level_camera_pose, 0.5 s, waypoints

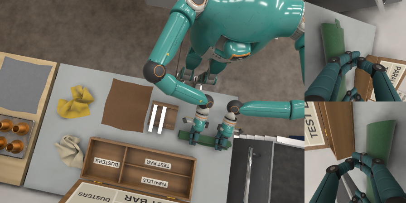R 215 908 -65, -17 52 -84, 11 85 51, 0, tips 0 1 143, 12 0 144, -12 0 144. L 349 911 -90, -18 52 -83, -11 -85 -51, 0, tips 0 0 143, 12 3 143, -12 4 144. Base. Camera 1804, 0 99 17, 100 0 0
R554727234483552416511585551000t500500500i500500500m500500500 L587728227482552417489415449000t500500500i500500500m500500500 B500500500

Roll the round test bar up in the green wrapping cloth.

R555728239483552416511585551000t500519488i500487493m500488492 L588729233482552417489415449000t500481487i500510493m500514492
